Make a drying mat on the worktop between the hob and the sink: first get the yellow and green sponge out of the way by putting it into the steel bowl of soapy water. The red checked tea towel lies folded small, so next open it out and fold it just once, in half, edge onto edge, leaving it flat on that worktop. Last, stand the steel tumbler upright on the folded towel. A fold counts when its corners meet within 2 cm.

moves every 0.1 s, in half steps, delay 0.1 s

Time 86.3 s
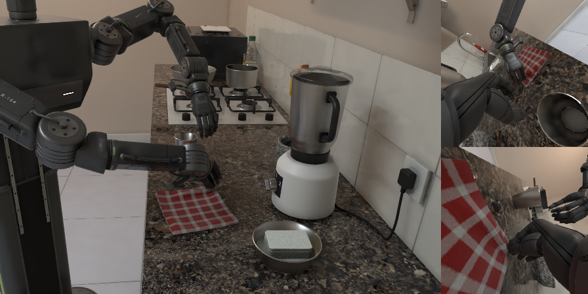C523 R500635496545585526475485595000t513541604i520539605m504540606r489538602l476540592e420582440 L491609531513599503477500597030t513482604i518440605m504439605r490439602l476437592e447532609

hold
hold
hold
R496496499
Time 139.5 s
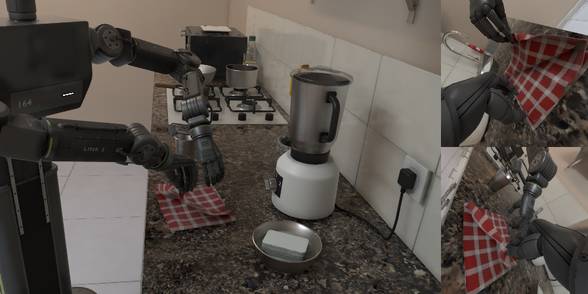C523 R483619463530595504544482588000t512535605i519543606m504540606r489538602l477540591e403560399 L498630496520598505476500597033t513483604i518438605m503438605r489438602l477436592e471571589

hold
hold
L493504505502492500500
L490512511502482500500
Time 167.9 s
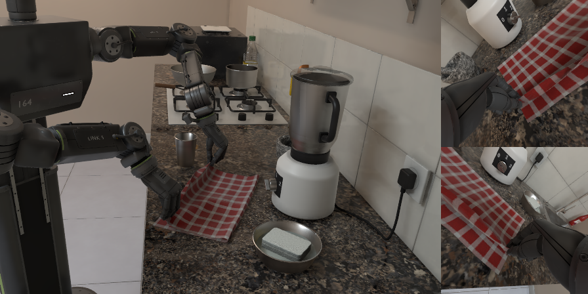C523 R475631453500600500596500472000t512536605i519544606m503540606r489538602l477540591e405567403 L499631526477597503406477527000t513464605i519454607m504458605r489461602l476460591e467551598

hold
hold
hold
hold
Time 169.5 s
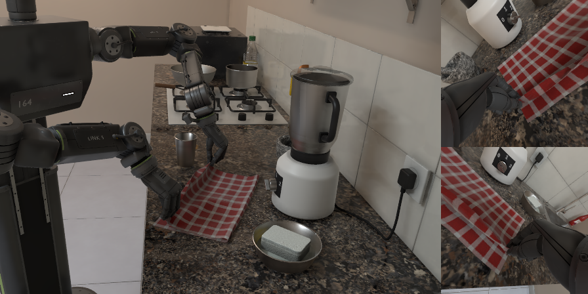C523 R475631453500600500596500472000t512536605i519544606m503540606r489538602l477540591e405567403 L499631526477597503406477527000t513464605i519454607m504458605r489461602l476460591e467551598

hold
hold
hold
hold
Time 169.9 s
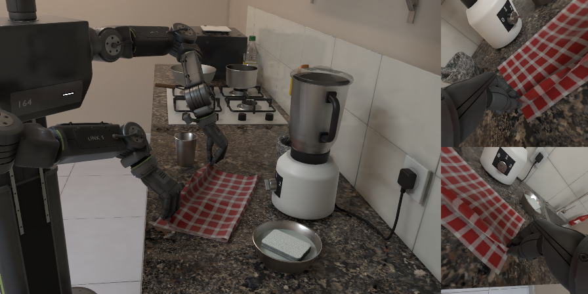C523 R475631453500600500596500472000t512536605i519544606m503540606r489538602l477540591e405567403 L499631526477597503406477527000t513464605i519454607m504458605r489461602l476460591e467551598

hold
R494504499501502506500 L494504501503502508500
R490508501505502511500 L490508501506502517500
R486514502506504515500e509494507 L488514502508504527500
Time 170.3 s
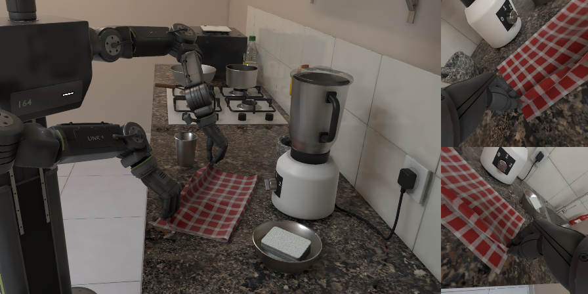C523 R475631453498600500596502472000t512536605i519544606m503540606r489538602l477540591e405567403 L499631526475597504407475528000t513464605i519454607m504458605r489461602l476460591e467551598

R485516504506504517500e507498507 L485516504510504532500
R486514502504504517500e507498507 L485514504508504529500
R488510502504502515500 L488510502507504523500
R492504501503502508500 L490504501
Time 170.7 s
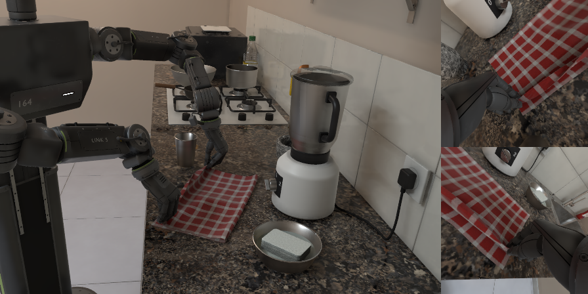C523 R473634454490599503595510470000t512536605i519544606m503540606r489538602l477540591e406567404 L497633527461592508412460528000t513464605i519454607m504458605r489461602l476460591e467558597

R494502501
L496498499502500502500
hold
hold
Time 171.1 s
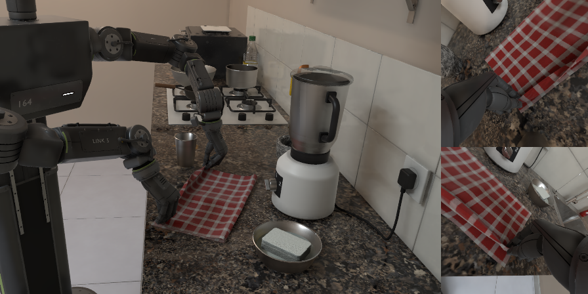C523 R472634454487599505594514469000t512536605i519544606m503540606r489538602l477540591e406567404 L496634527456589511415455528000t513464605i519454607m504458605r489461602l476460591e467560596

hold
hold
hold
hold
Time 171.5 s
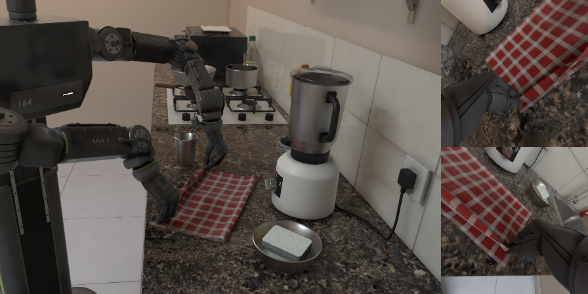C523 R472634454487599505594514470000t512536605i519544606m503540606r489538602l477540591e406567404 L496634527456589511415454528000t513464605i519454607m504458605r489461602l476460591e467560596

hold
hold
hold
hold
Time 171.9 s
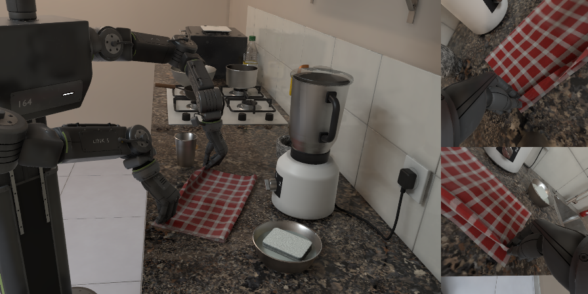C523 R472634454487599505594514470000t512536605i519544606m503540606r489538602l477540591e406567404 L496634527456589511415454528000t513464605i519454607m504458605r489461602l476460591e467560596

hold
hold
hold
hold
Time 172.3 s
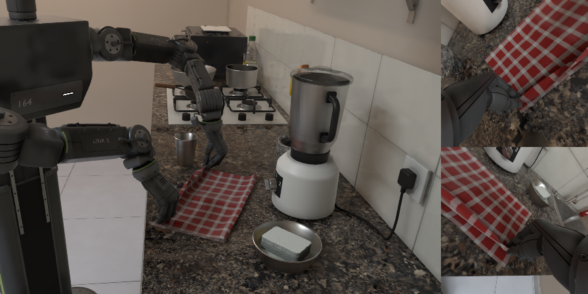C523 R472634454487599505594514470000t512536605i519544606m503540606r489538602l477540591e406567404 L496634527456589511415454528000t513464605i519454607m504458605r489461602l476460591e467560596

hold
hold
hold
hold
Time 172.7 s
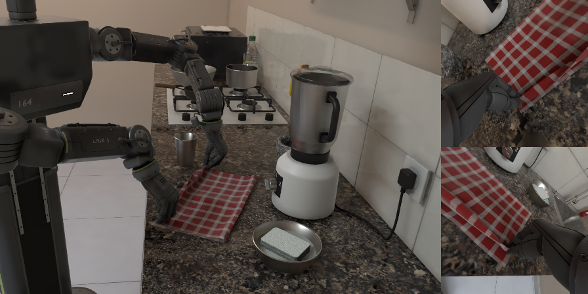C523 R472634454487599505594514470000t512536605i519544606m503540606r489538602l477540591e406567404 L496634527456589511415454528000t513464605i519454607m504458605r489461602l476460591e467560596

hold
hold
hold
hold
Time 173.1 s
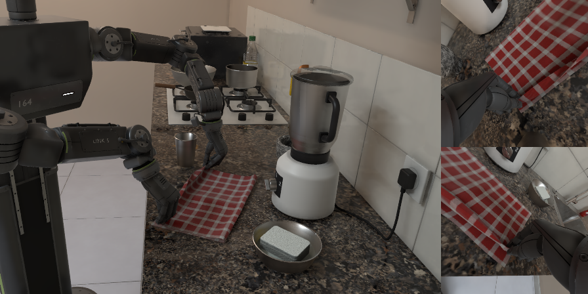C523 R472634454487599505594514470000t512536605i519544606m503540606r489538602l477540591e406567404 L496634527456589511415454528000t513464605i519454607m504458605r489461602l476460591e467560596

hold
hold
hold
hold
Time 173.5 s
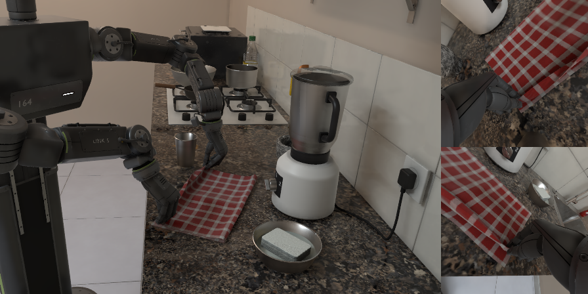C523 R472634454487599505594514470000t512536605i519544606m503540606r489538602l477540591e406567404 L496634527456589511415454528000t513464605i519454607m504458605r489461602l476460591e467560596

hold
hold
hold
hold
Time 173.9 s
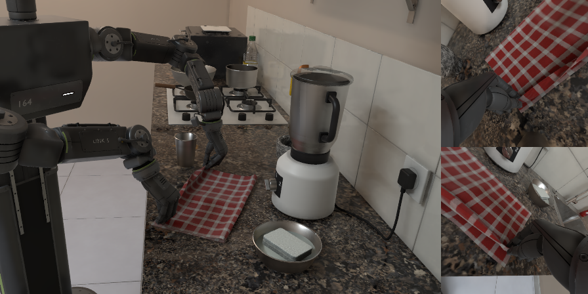C523 R472634454487599505594514470000t512536605i519544606m503540606r489538602l477540591e406567404 L496634527456589511415454528000t513464605i519454607m504458605r489461602l476460591e467560596

hold
hold
hold
hold
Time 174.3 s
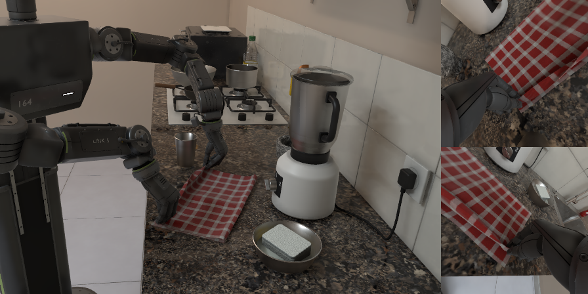C523 R472634454487599505594514470000t512536605i519544606m503540606r489538602l477540591e406567404 L496634527456589511415454528000t513464605i519454607m504458605r489461602l476460591e467560596

hold
hold
hold
hold
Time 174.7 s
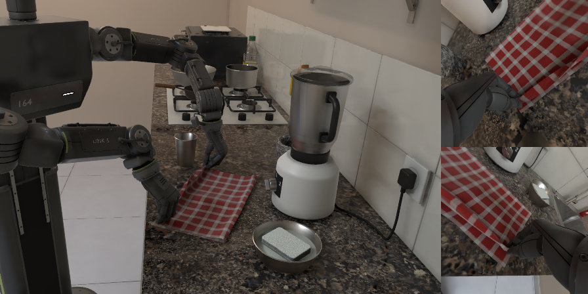C523 R472634454487599505594514470000t512536605i519544606m503540606r489538602l477540591e406567404 L496634527456589511415454528000t513464605i519454607m504458605r489461602l476460591e467560596

hold
hold
hold
hold
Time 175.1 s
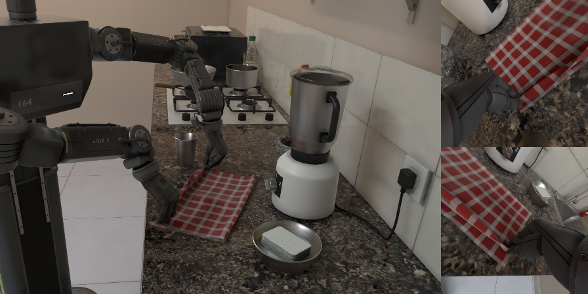C523 R472634454487599505594514470000t512536605i519544606m503540606r489538602l477540591e406567404 L496634527456589511415454528000t513464605i519454607m504458605r489461602l476460591e467560596

hold
hold
R513482494499500492500 L511484495495500491500
R530464490496498483500 L525470491490500481500
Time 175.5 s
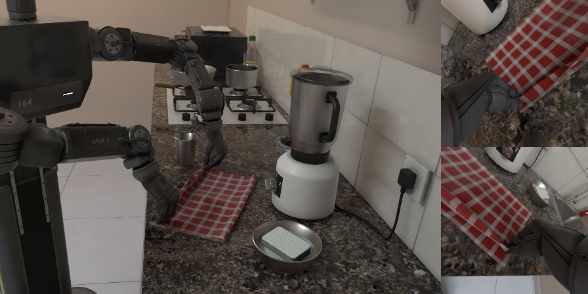C523 R472634454487599505594514470000t512536605i519544606m503540606r489538602l477540591e406567404 L496634527456589511415454528000t513464605i519454607m504458605r489461602l476460591e467560596

R547444484495498475500 L542452487484500472500
R555432481494498471500 L550442484480500465500
R559424480494498471500e506468497 L555430481481500463500
R559418480493498473500e508466499 L557420481481500463500
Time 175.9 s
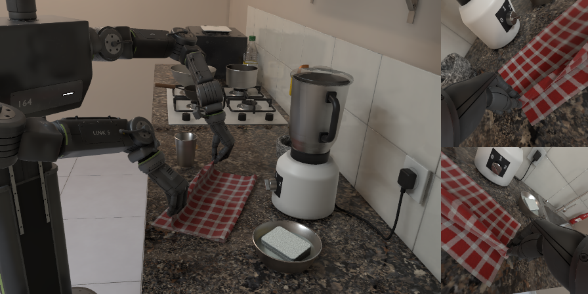C523 R479627452498600502595503470000t512536605i519544606m503540606r489538602l477540591e407564403 L502628525468595504410468530000t513464605i519454607m504458605r489461602l476460591e467554597

R559416480495498475500e510464501 L557414481480500465500
R557414479495498475500e508466501 L557412481480500467500
R555414481495498475500e510466503 L557412481482500467500
R555414481495498473500e508470503 L555412481482498467500
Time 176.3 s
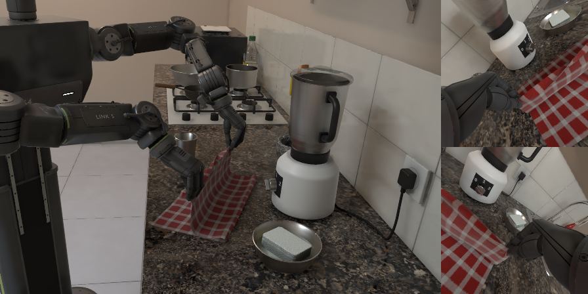C523 R492612448514599499595486472000t512536605i519543606m504540606r489538602l477540591e408558403 L514613521490599492406493533000t513464605i519454607m504458605r489461602l476460591e466545598

R555414481493498473500e509468505 L555410483482498465500
R553412481495498475500i496477488 L552410485482498467500
R551410481495500475500 L550408484482500467500
R549410482495500477500 L547406484482500467500
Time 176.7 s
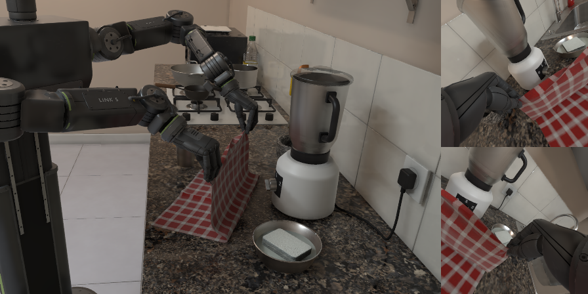C523 R502598445528596496592472473000t512536605i519543606m503540606r489538602l477540591e409553404 L525599518508598482406514532000t513464605i519454607m504459605r489461602l476460591e465540599

R547408482495500477500 L544406486484500468500
R549414482495498477500e511470511 L544410486484500470500
R555436479497498479500 L553432483485500474500
R561470478496498483500 L561464480488500480500
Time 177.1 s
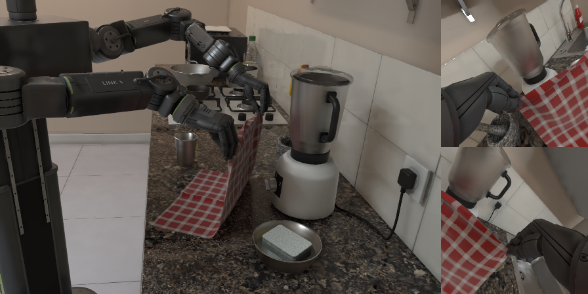C523 R511583442540591493588460475000t512536605i519543606m503540606r489538602l477540591e410548405 L533583515525593473410533530000t513464605i519454607m504459605r489461602l476460591e464538599

R555516479 L557514481494500487500
R542556485 L547554484
R523572491 L532570488499500496500
R509566495 L517564492
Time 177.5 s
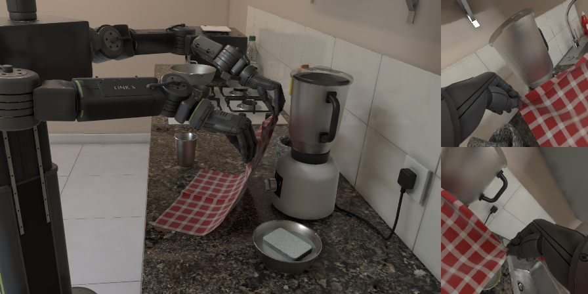C523 R520586439545589493586455476000t512536605i519543606m503540606r489538602l477540591e414550409 L543586512531590470413540528000t513464605i519454607m504459605r489461602l476460591e468550597

R500542498e507520511 L504542497
Re507506509
L496506499
hold
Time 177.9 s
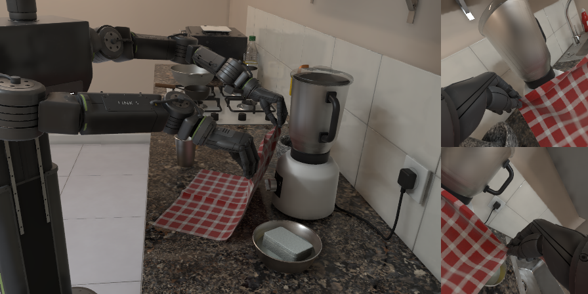C523 R521593438545589493586455476000t512536605i519543606m503540606r489538602l477540591e415555411 L545593512532590470413541528000t513464605i519454607m504459605r489461602l476460591e469558595

hold
hold
R500482498 L496482499
R504464497 L498464500
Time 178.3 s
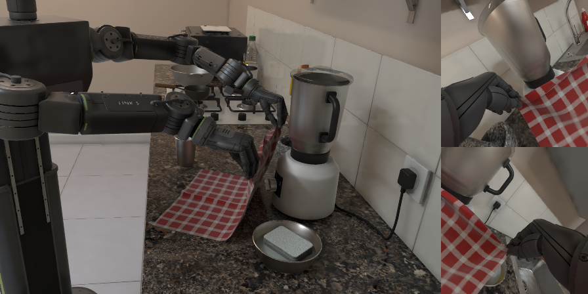C523 R521593438545589493586455476000t512536605i519543606m503540606r489538602l477540591e415554411 L545593511532590470413541528000t513464605i519454607m504459605r489461602l476460591e469558595

R507450495 L498448502
R509446495 L498442500
R509450495 L498448500
R506456497 L498456500
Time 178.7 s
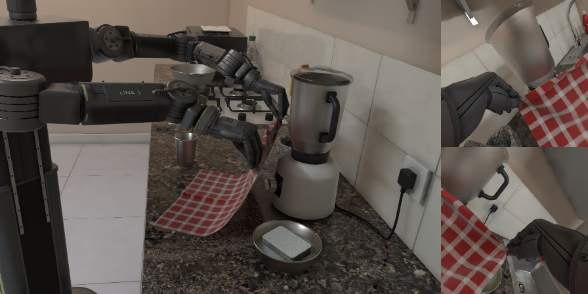C523 R523586438545589493586455476000t512536605i519543606m503540606r489538602l477540591e415551411 L545585511532590470413541528000t513464605i519454607m504459605r489461602l476460591e469556595

R502472498 L498472500
hold
hold
hold
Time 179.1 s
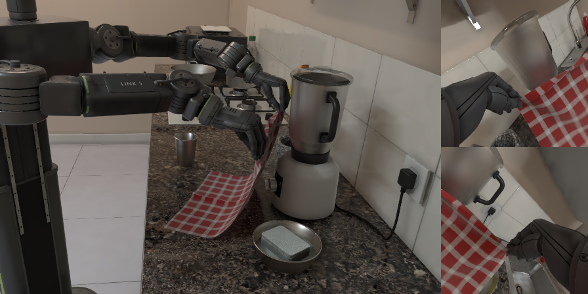C523 R524581437545589493586455476000t512536605i519543606m503540606r489538602l477540591e416548412 L546581511532590470413540528000t513464605i519454607m504459605r489461602l476460591e470555595

hold
R490522501501500506500 L494522501505500509500
R481550504504502515500 L492550501510500517500
R473578507505502521500e505522507 L488580500514500528500
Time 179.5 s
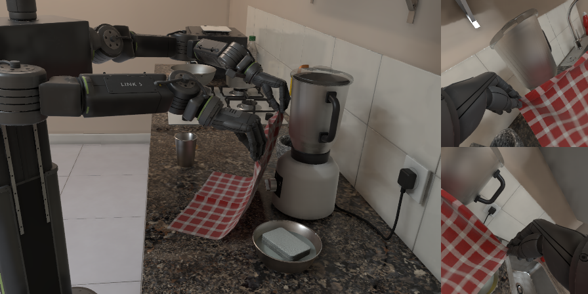C523 R523583438543590493587456476000t512536605i519543606m503540606r489538602l477540591e416549412 L545583512530591471412538529000t513464605i519454607m504459605r489461602l476460591e470556595

R468594510507502525500e505526509 L484596502520500535500
R458598513506502529500 L473602505521500539500
R450598516506502531500 L460600509523500539500
R437590518506502531500 L444592515523500539500
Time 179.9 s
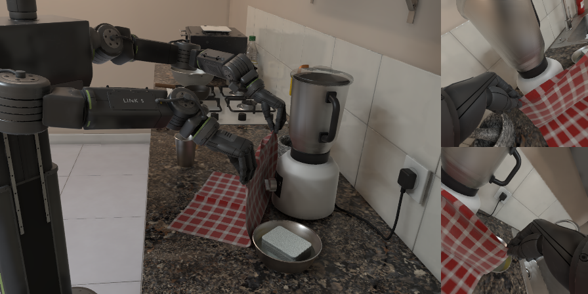C523 R518599439530595496592470473000t512536605i519544606m503540606r489538602l477540591e416553412 L542599512511597481407517532000t513464605i519454607m504458605r489461602l476460591e472562591

R426584523506502531500 L433584519521500539500
R420576524506502531500e487524488 L424576522521502537500
R416574525508504531500e487520488 L420574524521502537500
R416572527508504531500e489520490 L418572525521502537500
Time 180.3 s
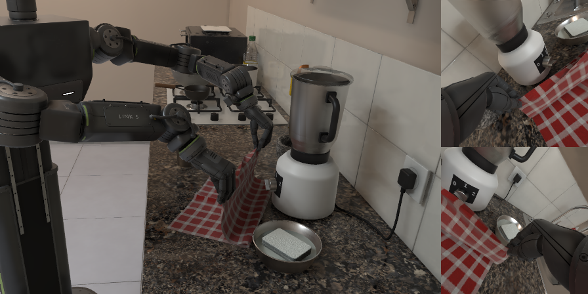C523 R506613443513599499595487471000t512537605i519544606m503540606r489538602l477540591e414558411 L531613516490599493406492533000t513463605i519454607m504458605r489461602l476460591e472565590

R418572527506502531500e493520495 L418572525521500539500
R422574526506502529500 L422574524519500537500
R428574523507502527500 L426572523518500533500
R441566516505502521500 L439564518515500526500
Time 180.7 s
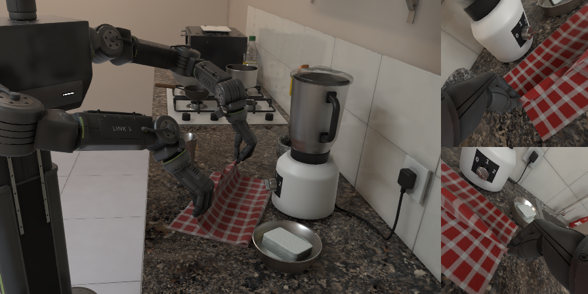C523 R493625448496600502595505470000t512537605i519544606m503540606r489538602l477540591e412561409 L518626520469595504410469530000t513463605i519454607m504458605r489461602l476460591e471567590

R458552513504500517500 L454548514512500518500
R473534507 L473530508507500511500
L485514504
hold
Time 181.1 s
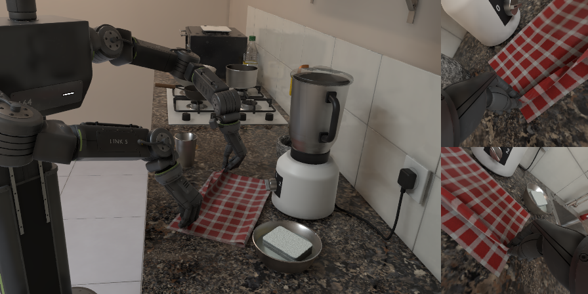C523 R486634450487599505594514470000t512537605i519544606m503540606r489538602l477540591e411566409 L510634523459591510414458528000t513463605i519454607m504458605r489461602l476460591e470569590

hold
hold
hold
hold
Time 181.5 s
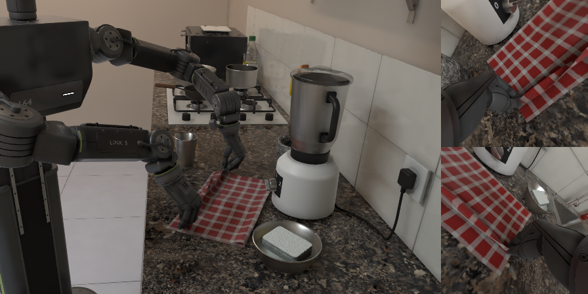C523 R486634450487599505594514470000t512537605i519544606m503540606r489538602l477540591e411566409 L510634523458590510414457528000t512463605i519455606m504458605r489461602l476460591e470570590

hold
hold
hold
hold
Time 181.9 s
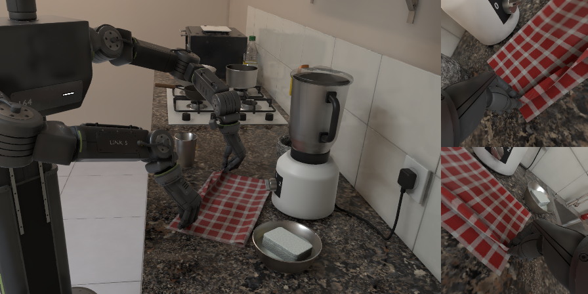C523 R486634450487599505594514470000t512537605i519544606m503540606r489538602l477540591e411566409 L510634523458590510414457528000t512463605i519455606m504458606r489461602l476460591e470570590

hold
hold
hold
hold
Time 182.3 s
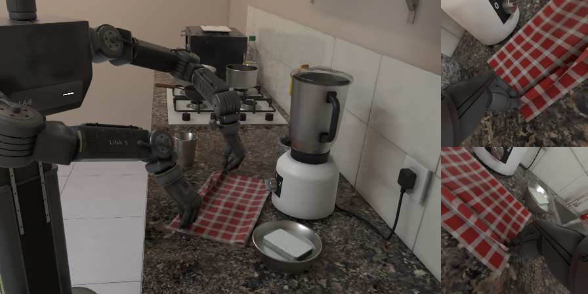C523 R486634450487599505594514470000t512537605i519544606m503540606r489538602l477540591e411566409 L510634523458590510414458528000t512463605i519455606m504458606r489461602l476460591e470570590

hold
hold
R487498504
R479498507
